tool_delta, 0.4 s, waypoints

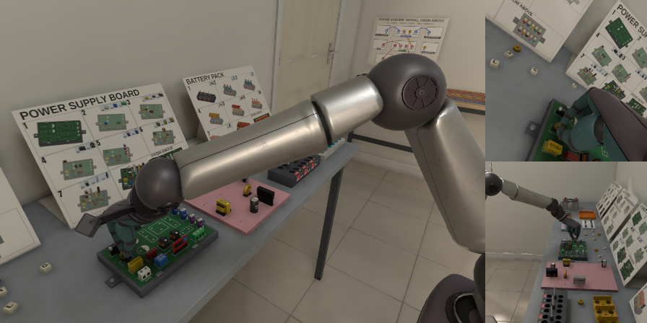R -225 418 437, -9 100 4, -75 -10 65, 0, tips 16 38 124, 16 57 125, 7 45 63, -10 43 56, -22 42 51. Base. Camera 1251, 1 45 89, 100 -2 0

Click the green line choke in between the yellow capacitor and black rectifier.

R500500500502500498501t501512496i502489496m500500500r500500500l500500500 B500500500
